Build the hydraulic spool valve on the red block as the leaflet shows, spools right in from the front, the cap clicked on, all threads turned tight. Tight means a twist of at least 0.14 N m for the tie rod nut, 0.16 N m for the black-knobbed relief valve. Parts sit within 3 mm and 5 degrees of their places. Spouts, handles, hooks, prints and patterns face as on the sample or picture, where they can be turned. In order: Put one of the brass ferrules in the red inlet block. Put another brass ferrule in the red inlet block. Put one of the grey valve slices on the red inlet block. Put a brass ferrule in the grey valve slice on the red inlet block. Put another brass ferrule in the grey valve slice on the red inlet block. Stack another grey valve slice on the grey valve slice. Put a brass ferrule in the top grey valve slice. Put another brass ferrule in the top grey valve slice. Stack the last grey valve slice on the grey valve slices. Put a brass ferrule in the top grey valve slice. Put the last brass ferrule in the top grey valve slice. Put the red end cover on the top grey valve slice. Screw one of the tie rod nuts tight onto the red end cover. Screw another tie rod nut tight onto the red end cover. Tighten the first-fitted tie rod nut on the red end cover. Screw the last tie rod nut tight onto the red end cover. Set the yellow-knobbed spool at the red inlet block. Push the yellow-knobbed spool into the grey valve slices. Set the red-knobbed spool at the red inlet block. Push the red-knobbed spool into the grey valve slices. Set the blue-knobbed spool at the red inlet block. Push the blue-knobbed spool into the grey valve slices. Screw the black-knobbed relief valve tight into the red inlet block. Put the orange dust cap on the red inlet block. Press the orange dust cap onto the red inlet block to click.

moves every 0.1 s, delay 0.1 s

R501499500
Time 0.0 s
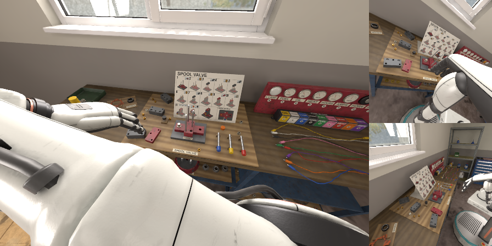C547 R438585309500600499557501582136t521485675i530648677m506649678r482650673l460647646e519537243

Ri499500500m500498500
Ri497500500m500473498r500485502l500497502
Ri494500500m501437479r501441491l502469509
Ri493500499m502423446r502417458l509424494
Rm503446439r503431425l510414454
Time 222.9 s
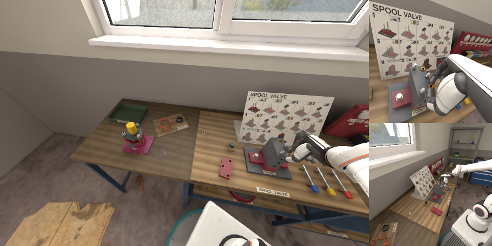C546 R616628322484596522577499564002t525549654i526582657m509564589r486560580l469560573e532534218

R500494500t500498499
R501490499t500505499i500496498m500498516r500497514l501496512
R501490499t501514495i502487494m500498513r500497511l501496509
R501494500t503521491i504481490m500500505r500500504l501498504
R500498500t500498502i500501502m500501505r500500504l501499503
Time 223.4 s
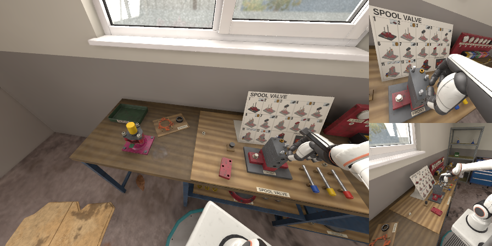C546 R616625322484596522577499563000t525557651i527575653m509561601r486557591l469556582e531534218

R500501500t499498504i498501505
R500503500t499499503i497500504
R500504500t499503501i499497501
R500505499t500504501
R499508500t501508496i501491495m500500498r500500498l500501499
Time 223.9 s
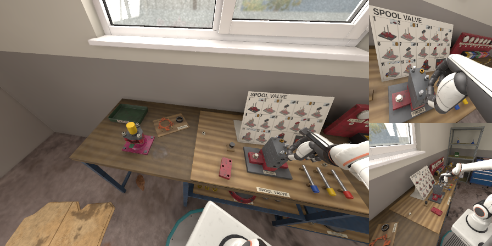C546 R616626322484596522577498564000t524557654i527575657m509562605r486557594l470555584e531534218

R499509500t502516491i503483489m500499495r500500496l500500497
R499508501t504521487i505478485r500500496l501500496
R499507500m500500495r500500496l501501496
Rt503520489m500500495r500500496l501501496
Ri504480487r500500496l501501496
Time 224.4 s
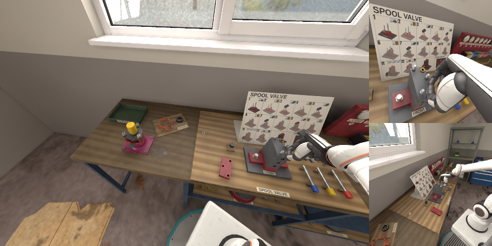C546 R616627323484596522577498563000t525559652i527573655m509561599r486557589l470556580e532534218

Rm500500496r500501496l500501497
R500505500m500500496r499501496l500501497
R500500500m500500496r499501496l500501497
R501493499t503520490i504480488m500500497
R506486493t502512493i502488492m500500501r500500501l501499501
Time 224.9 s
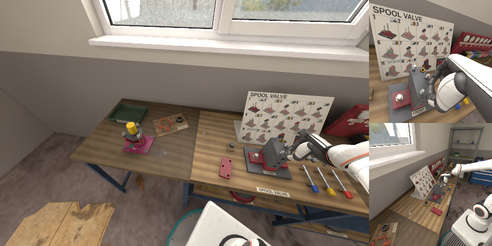C546 R616627322483596522577499564000t524559653i527573655m509561592r486558582l470558574e532534218

R510483487t501496500i500505498m500500503r500497504l501497504
R511486486t500485504i497516501m499500512r500500507l500498507
R510490489t499484504i495517501m499501512r500500506
R506495493t499488501r500500504l501499504
Ri499504500r500500503l501500503
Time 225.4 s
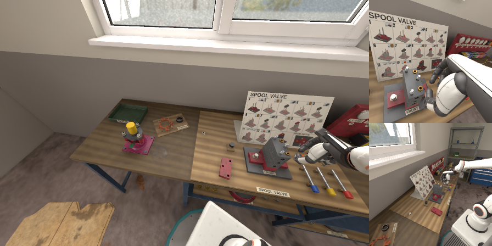C546 R621620317484596522577498564009t524545656i526589656m509562604r486557590l469555581e528534218

Rt500499499r500500503
Rl500501502
Ri499500501r500500502
Rt501496506i499504507m500499506
Rt500481517i499523519m499507531
Rt500461522i502542521m497539562
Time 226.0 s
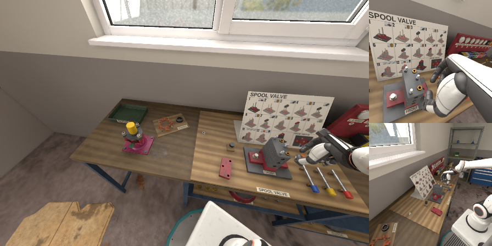C546 R621620317484596522577499564014t524542656i524592659m509562607r486557593l470555584e528534219

Rt498455515i505548511m498571562
Rt498463503i507527502m499570536
Rt498481497i508511498m504548509
Rt499491498i505505499m503523500
hold
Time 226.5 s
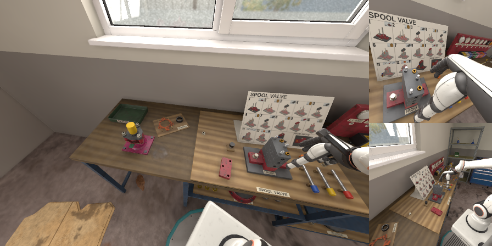C546 R621620317484596522577499564132t522488676i531644678m507639678r486557594l470555584e528534219

hold
hold
R500499500
R500495500e500495500
R500488500e500488500
R500481500e500482500
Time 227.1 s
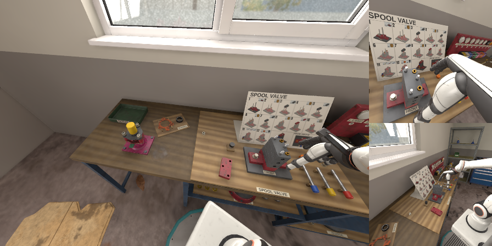C547 R621620317483596522577499564136t522484675i533649677m509649678r486557594l470555584e528534219

R500476499e500480500
R500474499e499479500
R500475500e500479500
R500478500e501479500
R500480500e501479501
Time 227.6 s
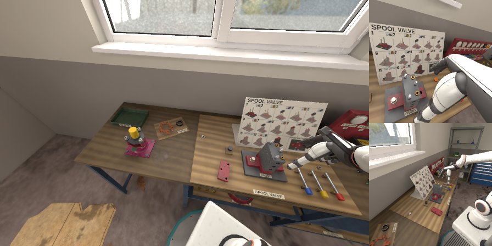C546 R621618317484596522577498564136t522484675i533649677m509649678r486557594l470555584e528535218

R500479500e501479501
R500479499e500479500
R500479499e500479500
R501479500e501479501
R501482500e501479501
